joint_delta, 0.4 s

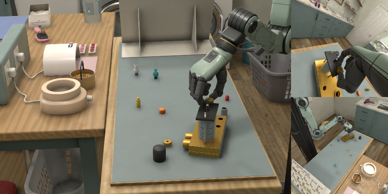R joints -36 3 119 -16 -86 22, 503 259 144, 3 0 -100, 98 18 3, 6, tips 13 37 129, 32 71 131, 8 54 90, -13 50 79. Torso joints 793. Base. Camera 1059 1447 808, -26 -86 -44, -95 31 -3

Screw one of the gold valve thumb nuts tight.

R499502498499500501494t512504497i494496497m500500499r500500499 B500500500
